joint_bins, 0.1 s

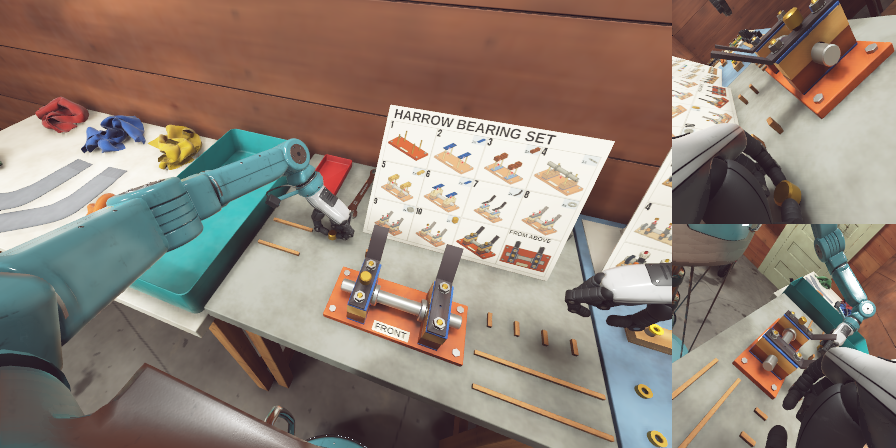R joints 62 63 -59 101 107 -74 -60, 428 -264 151, 0 0 -100, 1 100 0, 11, tips 17 29 106, 17 65 108, 7 44 74. L joints 62 28 -62 50 98 -71 -82, 543 197 6, 0 0 -100, 0 100 0, 7, tips 18 -31 107, 18 -62 108, 7 -44 68. Torso joints 352. Base. Camera 126 28 565, 61 24 -75, 36 -93 0

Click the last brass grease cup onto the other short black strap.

128 128 128 128 128 128 128 26 128 128 128 128 128 128 128 128 128 128 129 128 131 128 127 130 0 128 128 128 128 128 128 128 128 127 128 128 128 128
